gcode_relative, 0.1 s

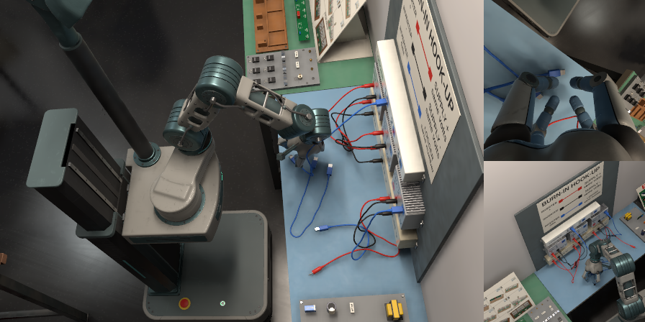R 416 179 61, -22 29 -93, 15 96 26, 36, tips 0 -27 158, 27 0 157, 0 28 158, -27 0 158. Base. Camera 469 -579 1377, -15 48 -87, 99 3 -16

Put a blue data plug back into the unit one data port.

G91 G1 X-5.4 Y-3.9 Z-10.4 A0.0 B0.0 C0.2 S36.0
